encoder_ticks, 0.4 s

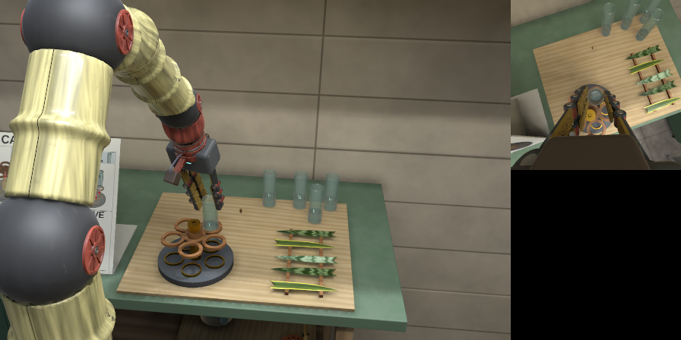R joints 25 -2 31 100 -11 30 23, 548 -274 1019, 28 -24 -93, -64 -77 1, 33. Torso joints 177. Camera -454 -66 1665, 83 -26 -49, -29 -96 1
2337,2024,2401,3187,1924,2394,2306,33,177

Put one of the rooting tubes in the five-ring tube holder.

2336,2037,2423,3194,1909,2352,2324,0,177
